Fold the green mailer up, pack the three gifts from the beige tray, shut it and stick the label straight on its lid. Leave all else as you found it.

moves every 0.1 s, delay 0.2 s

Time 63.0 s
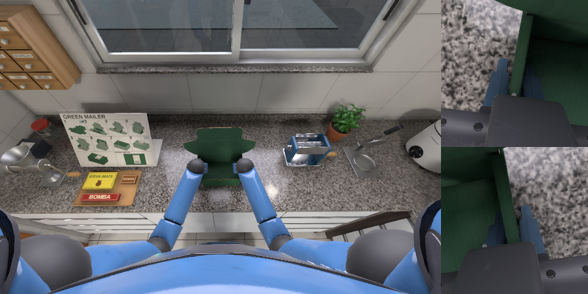C556 R530711359507590544600491503017e551655258 L471710358491589545600508504017e451655257 E499556

L499522502
L499523503
L499523503
hold
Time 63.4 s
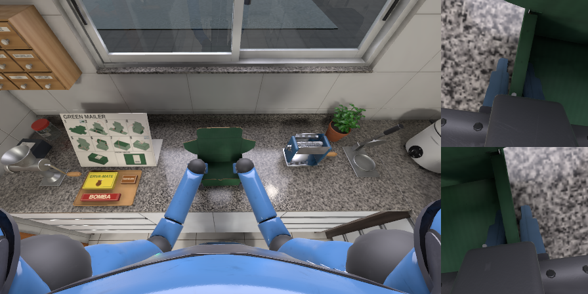C556 R530711359507590544600491503017e551655259 L471711358490589544599509505018e451655258 E499556

hold
hold
L499522504502501502500
hold
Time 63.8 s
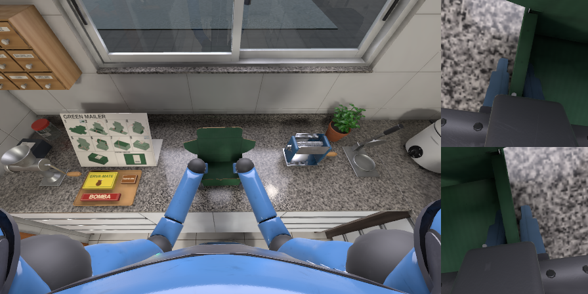C556 R530711359507590544600491503017e551655259 L471711358490590543600509505017e452655258 E499556

hold
hold
hold
hold
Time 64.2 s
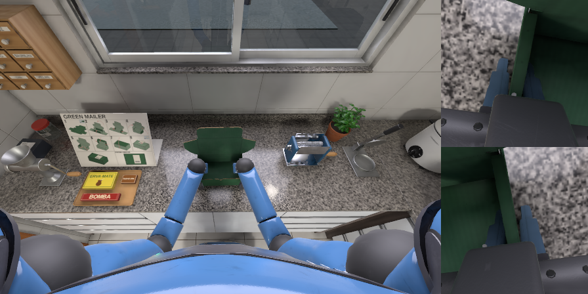C556 R530711359507590544600491503017e551655259 L471711358490590543600509505017e452655259 E499556

R500508504503500500517 L500515504503501500517
R499504504503499501500 L502509504503501499500
R499500506503499502500 L502502504503501499500
R499494505503498503500 L503493503503501498500
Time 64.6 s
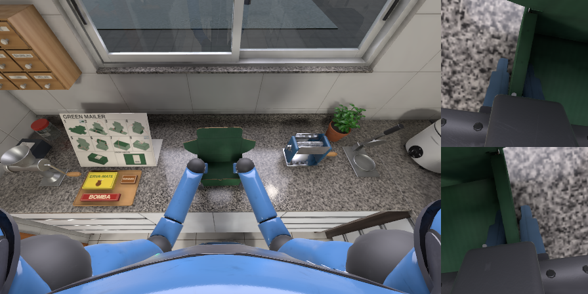C556 R530711358506590543600492503017e551655258 L471711357492590542600507505017e452655257 E499555

R500479496500499503500 L502477496501500498500
R501461485497500503500 L501461486498500497500
R501454480495500503500 L500454480496500497500
R502456481496500502466 L495456480495498497540
